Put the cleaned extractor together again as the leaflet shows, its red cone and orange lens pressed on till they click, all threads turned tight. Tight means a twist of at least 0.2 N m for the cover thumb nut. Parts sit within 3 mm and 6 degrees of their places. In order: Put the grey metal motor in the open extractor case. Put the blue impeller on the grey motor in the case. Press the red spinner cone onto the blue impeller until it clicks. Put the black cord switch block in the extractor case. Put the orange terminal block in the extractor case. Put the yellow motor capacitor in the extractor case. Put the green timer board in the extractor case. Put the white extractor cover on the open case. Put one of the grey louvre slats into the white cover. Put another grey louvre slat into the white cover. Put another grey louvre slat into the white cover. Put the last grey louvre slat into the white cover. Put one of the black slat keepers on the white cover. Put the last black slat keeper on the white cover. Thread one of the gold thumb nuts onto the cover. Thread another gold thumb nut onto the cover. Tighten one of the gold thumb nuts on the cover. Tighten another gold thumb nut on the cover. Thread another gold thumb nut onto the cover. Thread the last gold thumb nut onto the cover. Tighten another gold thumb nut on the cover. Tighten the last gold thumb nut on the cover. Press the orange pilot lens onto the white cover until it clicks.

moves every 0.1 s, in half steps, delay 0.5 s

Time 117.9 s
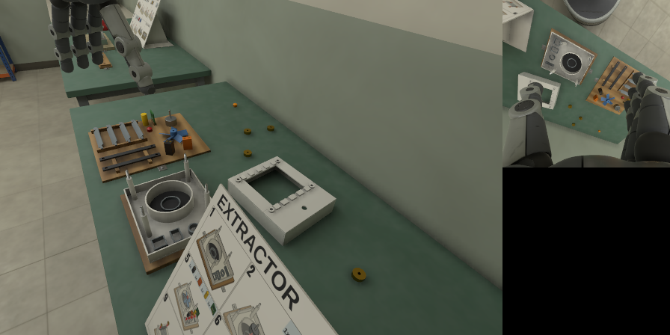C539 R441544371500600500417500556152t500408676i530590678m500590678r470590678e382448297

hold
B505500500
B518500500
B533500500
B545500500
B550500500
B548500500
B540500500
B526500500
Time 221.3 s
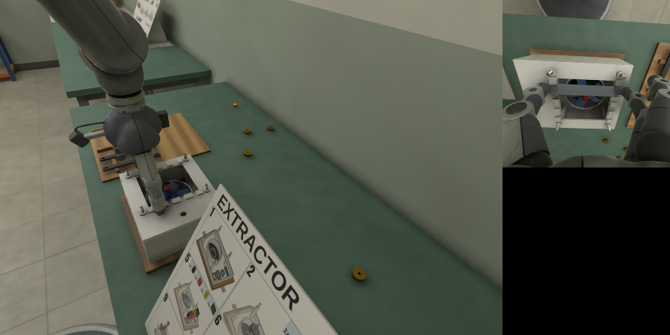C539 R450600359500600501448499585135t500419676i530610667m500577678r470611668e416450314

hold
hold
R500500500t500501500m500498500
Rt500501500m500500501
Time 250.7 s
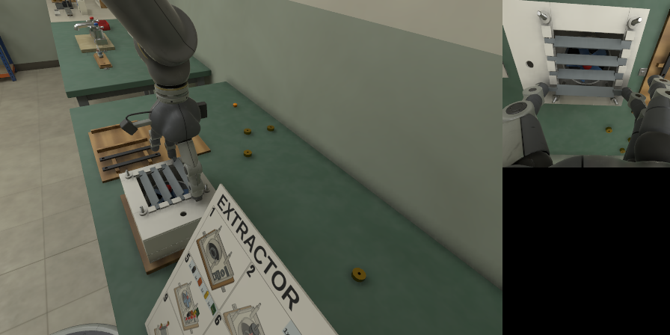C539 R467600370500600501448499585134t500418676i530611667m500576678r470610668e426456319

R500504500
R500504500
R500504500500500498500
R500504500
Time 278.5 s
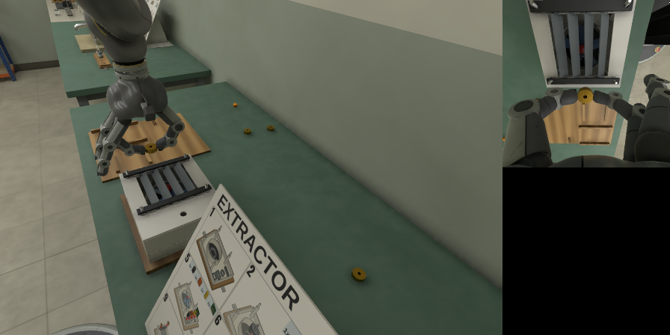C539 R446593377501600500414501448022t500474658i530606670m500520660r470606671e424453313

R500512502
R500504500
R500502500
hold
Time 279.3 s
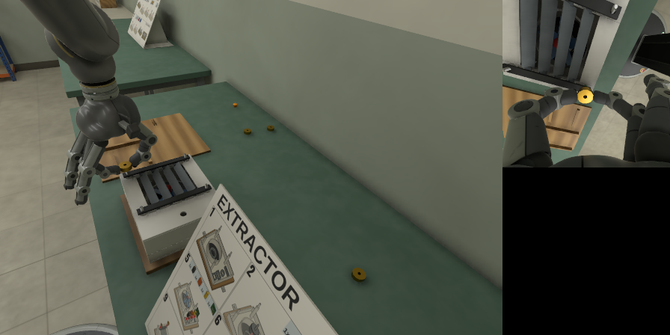C539 R436600368501600500430500428022t500474658i530606670m500520660r470606671e422451311

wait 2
R498500502500500498500
R498502504500500496500
R498502504
R498502502
R500506500
R500510498
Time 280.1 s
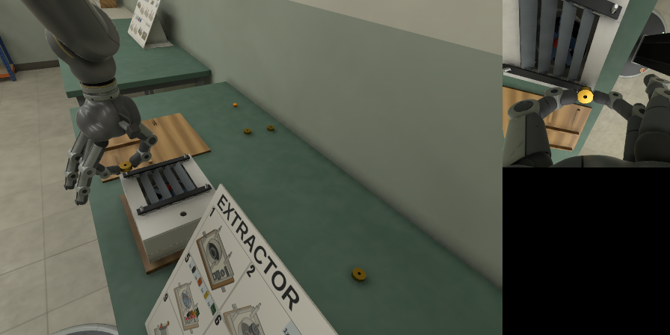C539 R436600368501600500430500428022t500474658i530606670m500520660r470606671e422451311

R500510500
R500508500
R500504500498508500500
R500500500498520500500
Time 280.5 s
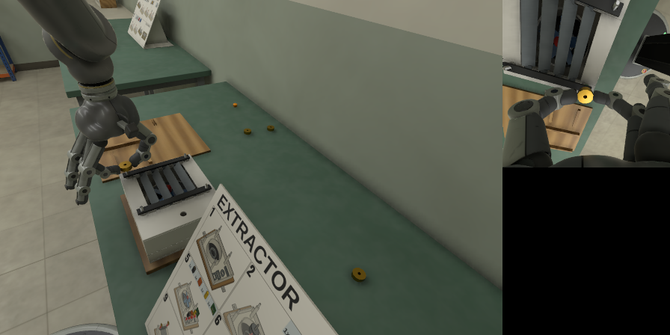C539 R435600369502600500430502428022t500474658i530606670m500520660r470606671e421451312

R500502502500554500500
R500500502500588500500
R500500502500602500500
R502500502500604500500
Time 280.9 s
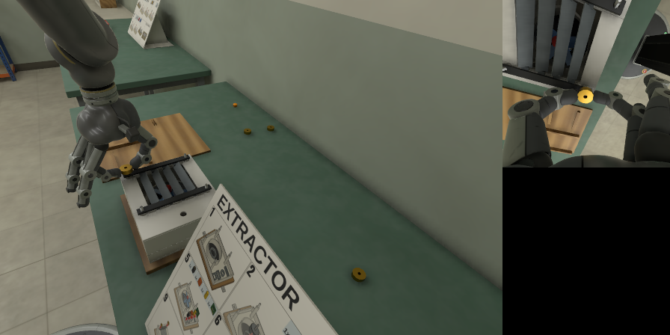C539 R435603369502600500430502428022t500475658i530606670m500520660r470606671e422452313

R502500502500604500500
R502500502500604500500
R502500502500604500500
R502500502500604500500
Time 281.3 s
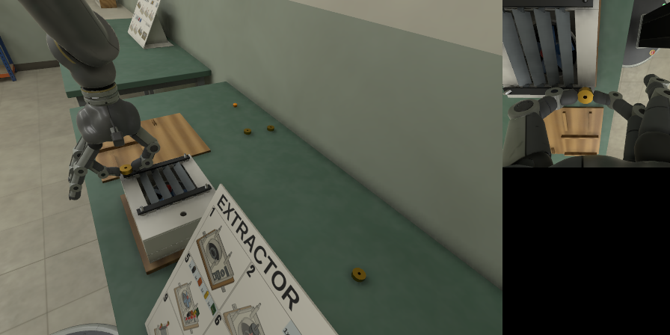C539 R435603369502600499412501452022t500475658i530606670m500520660r470606671e420452316

R502500500500604500500
R502500500500604500500
R502500500500604500500
R502500500500604500500e479498514
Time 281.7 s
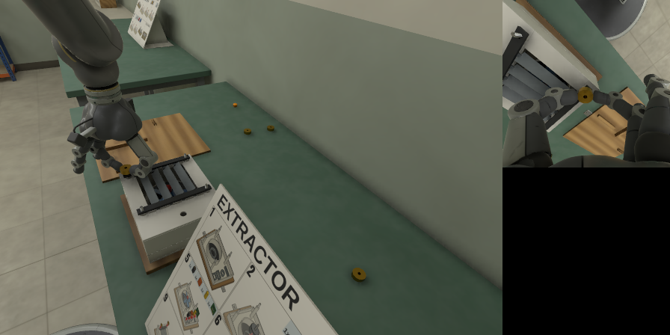C539 R435603370500600498405501530022t500475658i530606670m500520660r470606671e417452319

R502500500500604500500
R502500500500596500500
R502500500502558500500
R500500500500520500500
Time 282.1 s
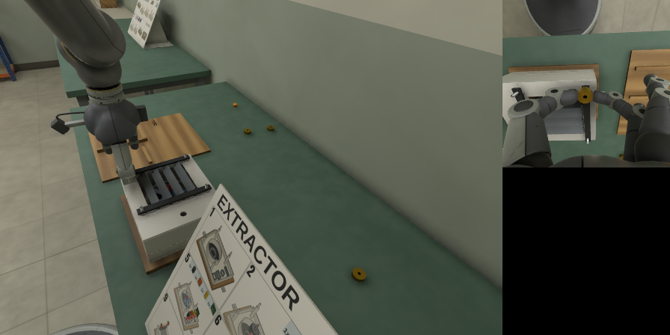C539 R436603370499600498456501590022t500474658i530606670m500520660r470606671e413451321

hold
hold
Rm500498499
Rt500501500m500499500
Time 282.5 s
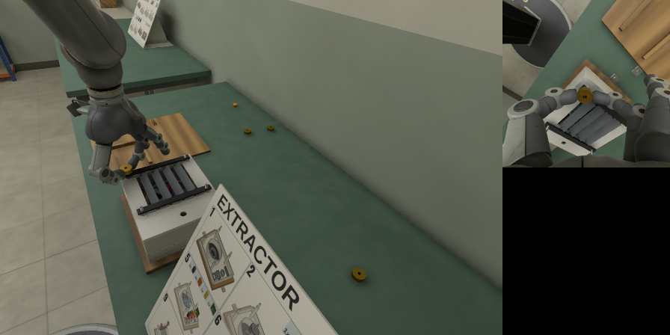C539 R436603370498600500541501591022t500474658i530606670m500520660r470606671e409451324

R500498500t500499500m500501500
R502492500t500498500m500502500
R502472500t500496500m500504500
R508452497500502500500t500495500m500505500
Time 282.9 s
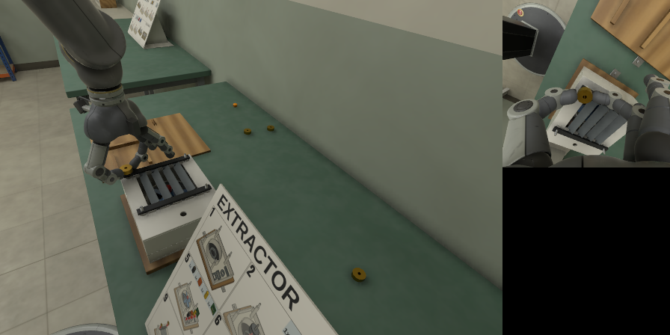C539 R436603370498600500549501587022t500474658i530606670m500520660r470606671e408451324

R536446485500506500500i500509494m500507500r500509494
R567454475500512500500t500498500i500512492r500513491
R590482469500518502500i500515490m500504500r500515489
R596508465500520502500i500511492
R598520464498518500500i500507494r500507495
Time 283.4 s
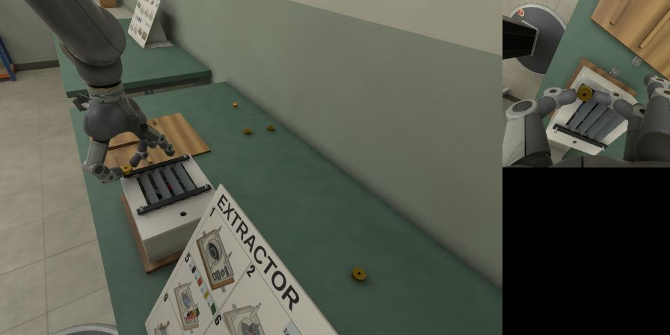C539 R436600370498600500549501587026t500472658i530606670m500522660r470606671e407450322

R598520464498518498500r500504497
R598518464500520498500r500503498
R600518464500520498500
R600520464500518498500i500501499r500502498
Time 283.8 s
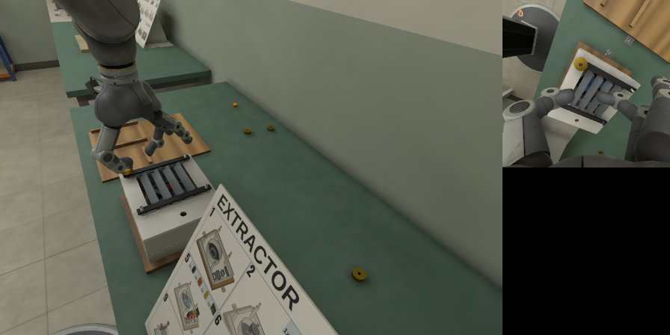C539 R449591365498600501556500583036t500469658i530617663m500528660r470617663e407448316

R598520464500518498500r500501499
R598518464500520498500r500501499
R598518464500520498500r500502498
R598518464500518498500
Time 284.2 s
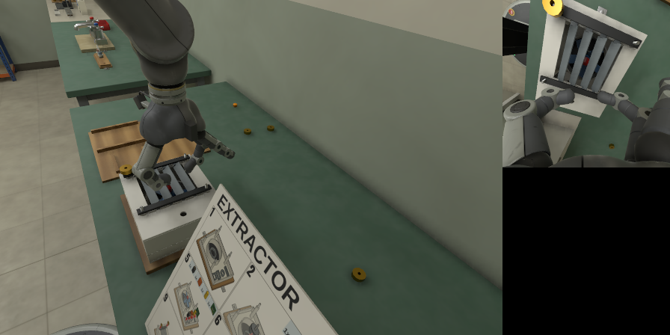C539 R468595358498600501566501575037t500468658i530623658m500529660r470624658e419452319

R600518464500518498500
R600518464500520498500
R598520466500520498500
R598520464500518496500
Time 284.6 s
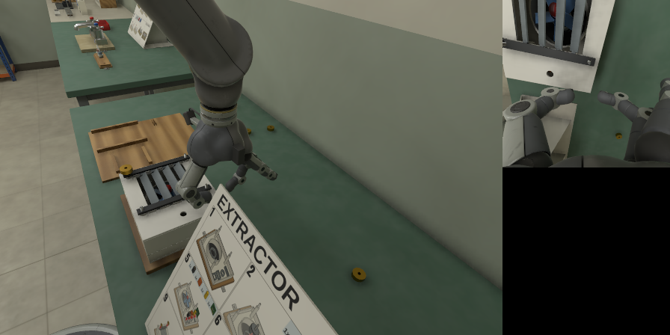C539 R490599350498600501576501564037t500469658i530624657m500529660r470623659e432459320

R598518466500518496500
R598518466500518498500
R598518466500520498500
R598520464500520498500
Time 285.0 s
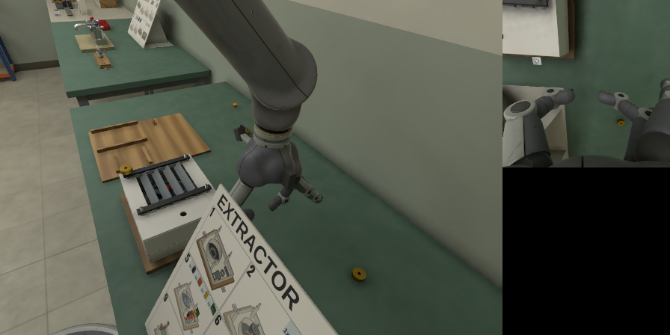C539 R515603341498600501586501551037t500469658i530624657m500529660r470623659e445469320

R598520464500518498500
R592526467500516498500
R579532472500516496500
R548536485
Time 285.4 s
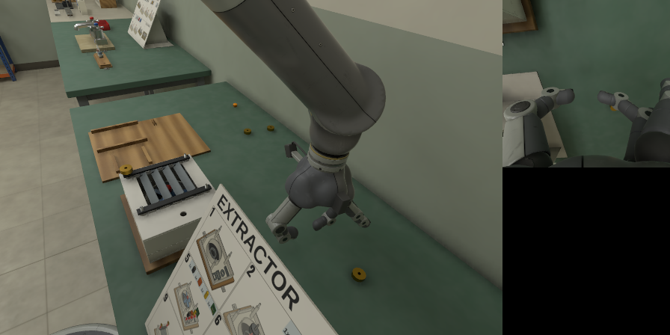C539 R537608333499600501592501538037t500469658i530624657m500529660r470623659e458482319

R517534496
R502524502500500498500
R500514500
R500506500
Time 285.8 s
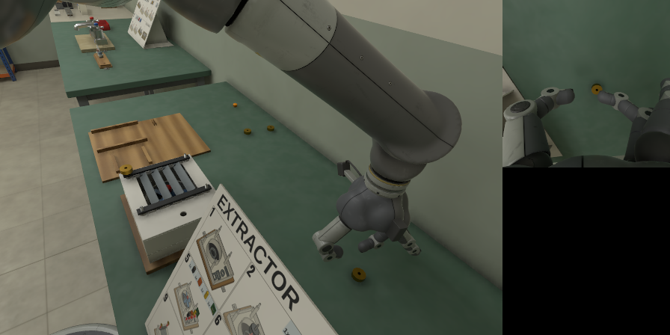C539 R555612326499600501597501526037t500469658i530625657m500529660r470623659e470500316

R498502498
hold
R500500502
hold
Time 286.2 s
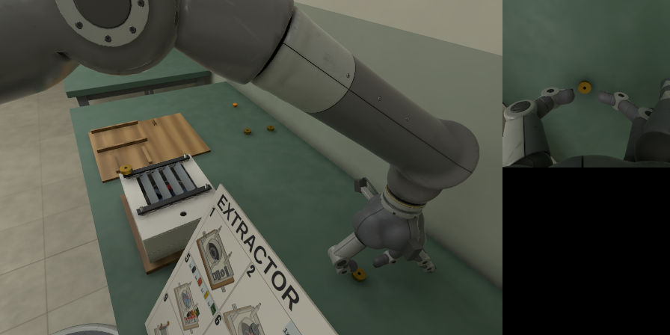C539 R564620323499600501598500520037t500469658i530625657m500529660r470623659e475510314

hold
hold
hold
R498514496498500500500
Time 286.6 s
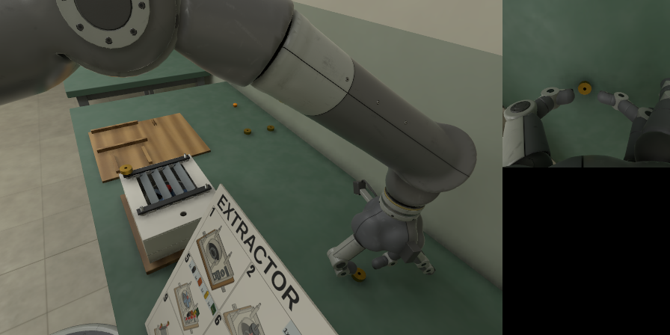C539 R564620323500600501598500520037t500469658i530625657m500529660r470623659e475510314

R497528494
R496536498
R498532500
R500518500
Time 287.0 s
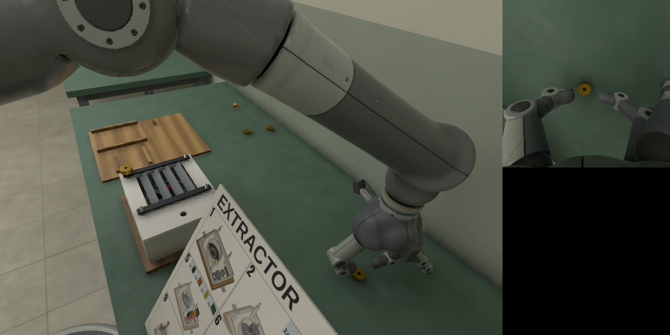C539 R564620323500600501598500520037t500469658i530625657m500529660r470623659e475510314

hold
hold
Rt500505500m500496500r500502498
Rm500495500
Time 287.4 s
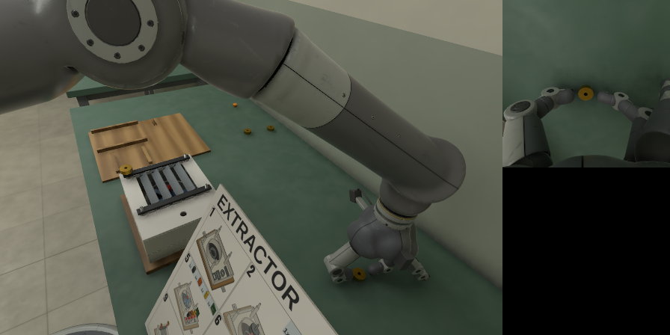C539 R563626323500600500598500520037t500469658i530625657m500529660r470623659e475513314

Rt500505500
Rt500504500m500495500
Rm500495500
Rt500503500m500495500
Rt500499499m500499499
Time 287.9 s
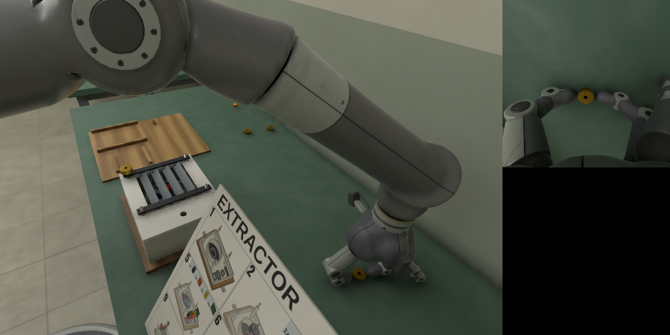C539 R563628323500600500598500520036t500469658i530625657m500528660r470623659e476514314

Rt500500498i500497503m500497498r500501499
R500498500i500495505r500497502
R500482500t500502499i500493506m500496499r500495504
R500458500i500492506r500495504
